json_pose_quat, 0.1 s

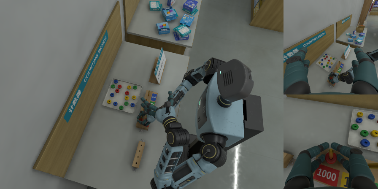R 442 -18 67, 73 16 -67, 21 -98 0, 3, tips 19 -11 128, 19 8 127, -19 22 131, -19 -21 131. L 359 58 574, 47 -82 -33, -88 -48 -7, 112, tips 19 66 131, 19 -66 131, -19 -66 131, -19 66 131. Base. Camera 372 475 1399, 6 -46 -89, -98 -19 3
{"right": {"position": [0.442, -0.018, 0.067], "rotation": [0.044, -0.908, -0.097, -0.405], "gripper": 0.003, "thumb": [0.019, -0.011, 0.128], "index": [0.019, 0.008, 0.127], "middle": [-0.019, 0.022, 0.131], "ring": [-0.019, -0.021, 0.131]}, "left": {"position": [0.359, 0.058, 0.574], "rotation": [0.272, 0.692, -0.433, 0.510], "gripper": 0.112, "thumb": [0.019, 0.066, 0.131], "index": [0.019, -0.066, 0.131], "middle": [-0.019, -0.066, 0.131], "ring": [-0.019, 0.066, 0.131]}, "base": [0.000, 0.000, 0.000]}

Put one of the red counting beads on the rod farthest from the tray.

{"right": {"position": [0.442, -0.019, 0.062], "rotation": [0.045, -0.908, -0.097, -0.405], "thumb": [0.019, -0.012, 0.128], "middle": [-0.019, 0.010, 0.128], "ring": [-0.019, -0.008, 0.127]}}
